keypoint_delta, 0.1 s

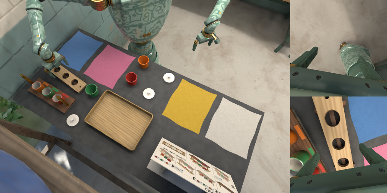R -577 933 590, 0 100 0, 59 0 81, 109. L 372 949 775, 0 100 0, -93 0 -36, 110. Base. Camera 1035, -2 92 39, 100 2 0

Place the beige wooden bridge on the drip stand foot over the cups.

R501516500 L500500500 B500500500
